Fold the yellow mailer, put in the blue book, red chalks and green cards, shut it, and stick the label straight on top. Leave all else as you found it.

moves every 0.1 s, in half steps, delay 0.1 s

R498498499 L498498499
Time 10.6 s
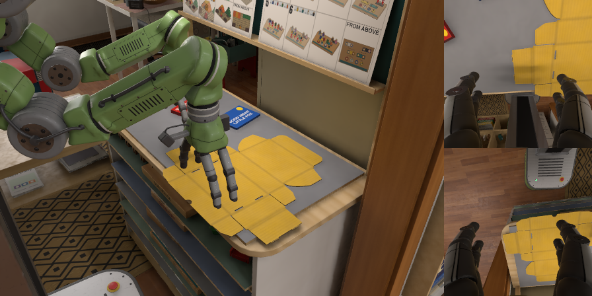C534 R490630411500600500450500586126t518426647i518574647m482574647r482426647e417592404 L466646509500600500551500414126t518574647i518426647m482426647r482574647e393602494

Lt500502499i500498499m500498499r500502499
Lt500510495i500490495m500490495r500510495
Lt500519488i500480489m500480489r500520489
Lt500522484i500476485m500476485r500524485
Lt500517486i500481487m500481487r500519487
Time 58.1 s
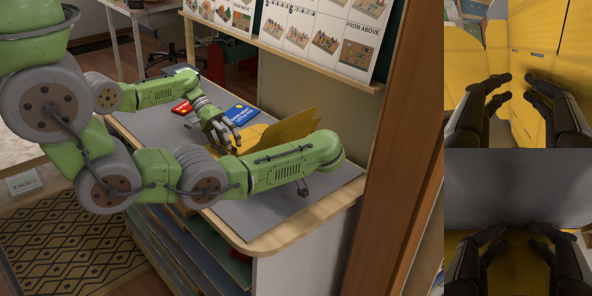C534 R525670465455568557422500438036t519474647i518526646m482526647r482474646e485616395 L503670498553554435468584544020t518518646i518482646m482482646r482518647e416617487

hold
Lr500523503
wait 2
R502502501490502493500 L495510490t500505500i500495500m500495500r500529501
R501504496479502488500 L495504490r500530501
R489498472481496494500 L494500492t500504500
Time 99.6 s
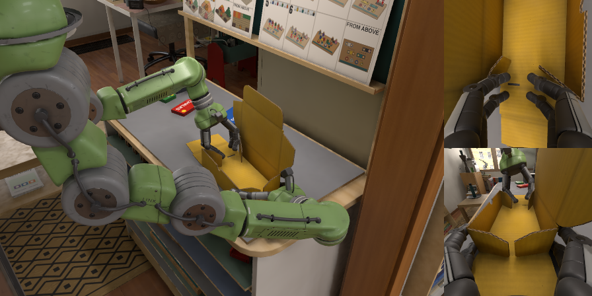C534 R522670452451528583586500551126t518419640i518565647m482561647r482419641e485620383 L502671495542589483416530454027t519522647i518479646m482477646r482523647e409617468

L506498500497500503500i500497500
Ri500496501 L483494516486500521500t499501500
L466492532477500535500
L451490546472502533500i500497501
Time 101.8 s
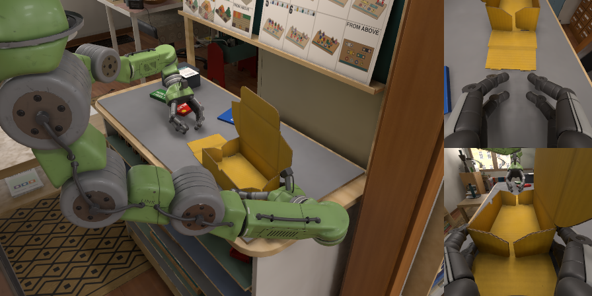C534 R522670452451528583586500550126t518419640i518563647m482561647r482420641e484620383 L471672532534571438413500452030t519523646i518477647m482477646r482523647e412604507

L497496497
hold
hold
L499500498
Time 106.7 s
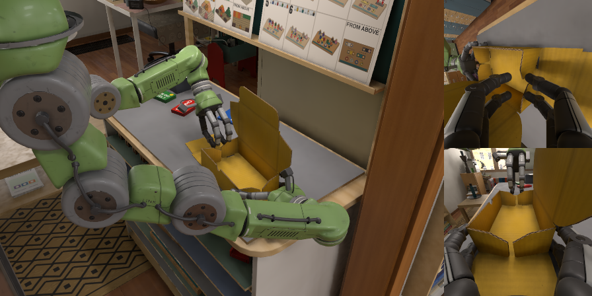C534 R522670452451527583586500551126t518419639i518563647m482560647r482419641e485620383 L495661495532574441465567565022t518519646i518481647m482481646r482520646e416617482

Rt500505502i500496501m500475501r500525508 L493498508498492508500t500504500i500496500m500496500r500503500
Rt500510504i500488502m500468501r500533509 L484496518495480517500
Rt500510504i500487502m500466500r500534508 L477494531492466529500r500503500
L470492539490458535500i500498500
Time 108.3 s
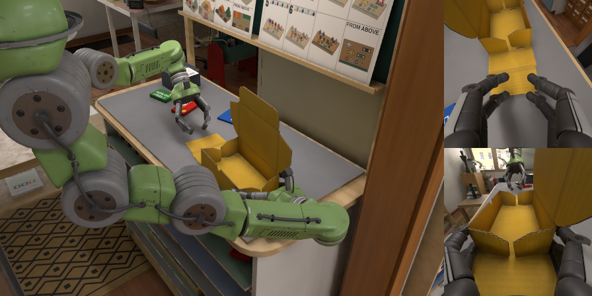C534 R522670452451527583586500551124t518420640i518560648m482560647r482420641e485620383 L475667524533572439409507459030t518523646i518477647m482477646r482523646e413603502

L476522541493488508500
L484516527
L492508512
hold
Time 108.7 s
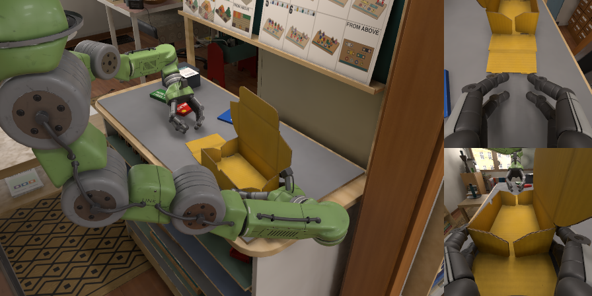C534 R522670452451527583586500551124t518420640i518560648m482560647r482420641e485620383 L470671532534570437412500452030t518523646i518477647m482477646r482523646e413602508

L499500498502500501500
hold
hold
R499500498502500501500
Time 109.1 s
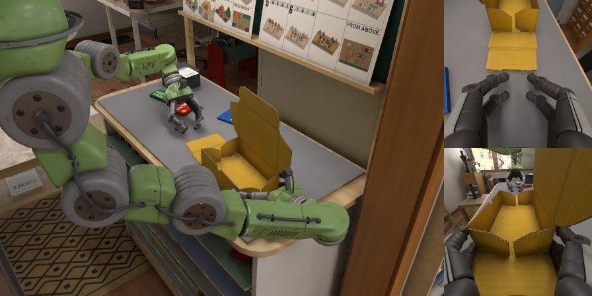C534 R522670452451527583586500551124t518420640i518560648m482560647r482420641e485620383 L470671532534571438412500452030t518523646i518477647m482477646r482523646e413602508

R499494498508500502500
R499488496511500505500m500464500
R502482494515500506500
R500482492513500506500
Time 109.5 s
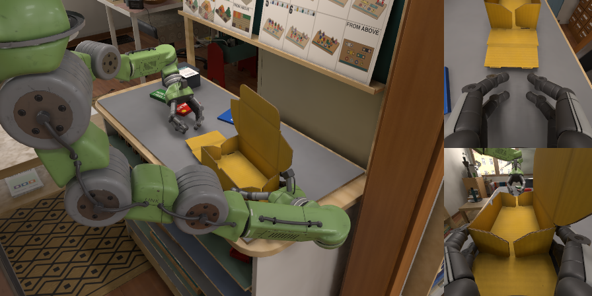C534 R522668451450520584586500551124t518421640i518560648m482560647r482420642e487619383 L470671532534571438412500452030t518523646i518477647m482477646r482523646e412602507

R500486494511500505500t500508503
Re498512499
Re494514500
hold
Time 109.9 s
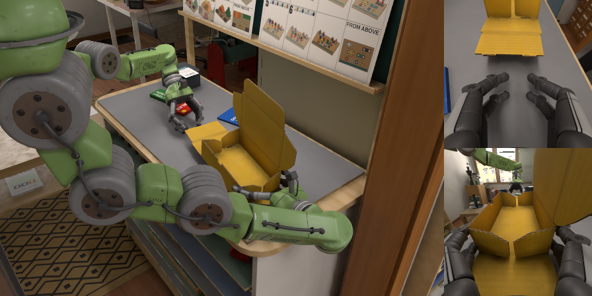C534 R522666451450515585586500551124t518420640i518560648m482561647r482420642e487620383 L470671532534571438412500452030t518523646i518477647m482477646r482523646e412602507

hold
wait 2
R497498497i500490501
R497498495
hold
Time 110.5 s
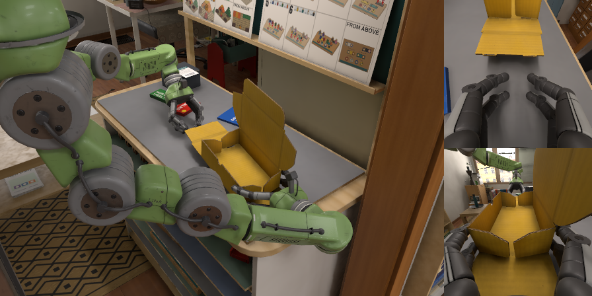C534 R522666450449515585586500551124t518420640i518560648m482561647r482420642e487620382 L470671532534571438412500452030t518523646i518477647m482477646r482523646e412602507

hold
hold
L501500490t500499500i500501500m500501500r500499500
Rr500535508 L504502478t500494499i500509498m500509498r500492498e497518480
L508502465500498500500t500498500i500502500m500502500r500498500e495530467
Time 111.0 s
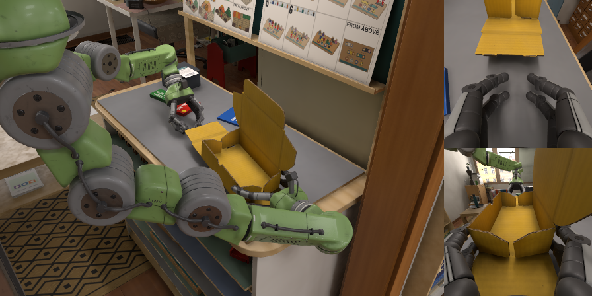C534 R522666450449515585586500551124t518420640i518560648m482561647r482420642e487620382 L471671531534571438412500452026t518521646i518479646m482479646r482521646e412604506

Rm500463500 L513502456t500497499i500506499m500505499r500495499e496532463
R498502499498500499500 L513500462t500489496i500516494m500515494r500484494e498524470
R498508501495500496500 L511498470t500498500i500503500m500502500r500498500e501518482
R495512503489500495500t500507503 L508492479t500503502i500495502m500495502r500505502
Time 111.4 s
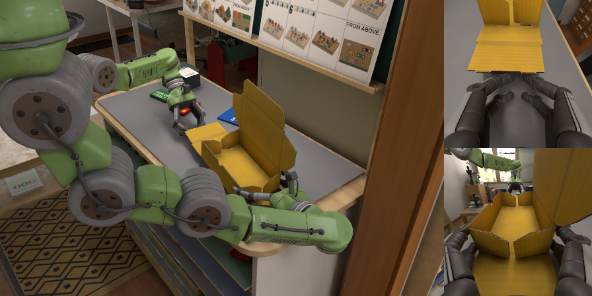C534 R522667450450517585586500551124t518420640i518560648m482561647r482420642e487621383 L474672523534571438413500452006t518513644i518491643m482490643r482510643e411609499

R494514505486500492500 L509486482501502498500t500507503
R494512505488500492500 L511478478506510493500t500505502
R495510503491502495500 L513472470512518487500t500504501i500497501
L515472469518526482500t500501500
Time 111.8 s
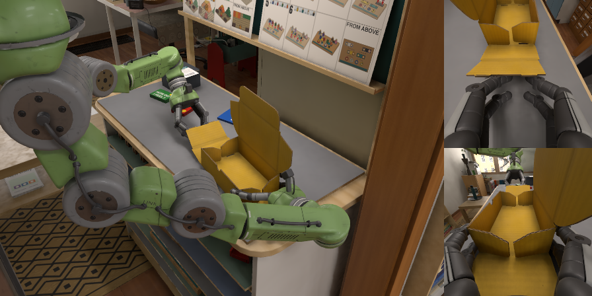C534 R522670451451526583586500551124t518420640i518560648m482560647r482420641e484622383 L476668519534572439410506457023t518520647i518482647m482482646r482519646e411609495

R498504499499500498500 L515474471521530479500t500499499i500498500
R498504499 L515478475521534477500
L515484475521536477500t500499500
L515486475521536479500
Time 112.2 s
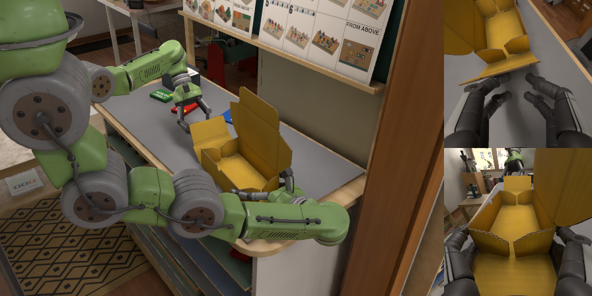C534 R522670451451527583586500551124t518420640i518560648m482560647r482420641e484622383 L480664514531576444405526482024t518519646i518480647m482481646r482519646e411611489

L515486475519534478500
L513490477517536478500i500501500
L513494477515536477500
Rt500507502r500536508 L514494479514536475500
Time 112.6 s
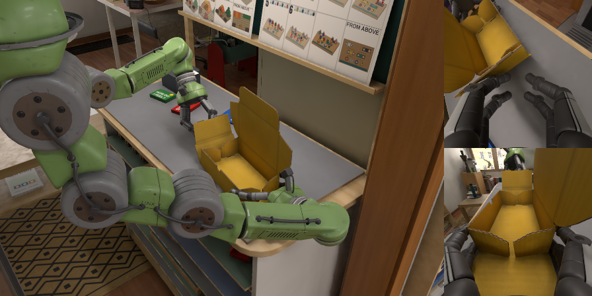C534 R522670451451527583586500551124t518420640i518560648m482560647r482420641e484622383 L483662509529579446409541510023t518519647i518481646m482481646r482519646e412613486

L516496480514536475500
L516498480512536474500
L514498481510536474500
L513498483508534471500
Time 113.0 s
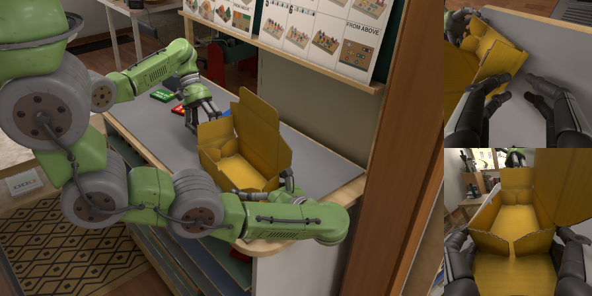C534 R522670451451527583586500551124t518420640i518560648m482560647r482420641e484622383 L486661505530578445425555537022t518519647i518481646m482481646r482519646e413615485

L513498485504534470500
L512500487504534470500
L512500487505532468500
L513500485501528467500
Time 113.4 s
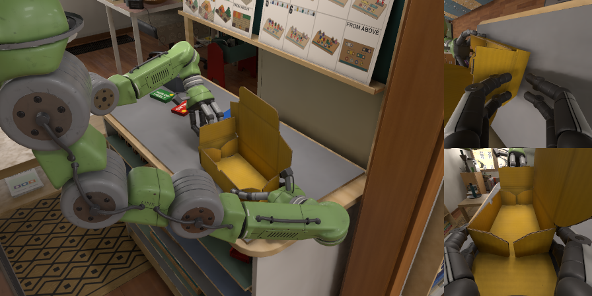C534 R522670451451528583586500551124t518420640i518560648m482560647r482420641e484622383 L489661503533574441450567555022t518519647i518482646m482481646r482519646e414617485

L511500482496526470500
L512502481490516476500i500498501
L511504476485506485500
L512506474490500493500i500496502
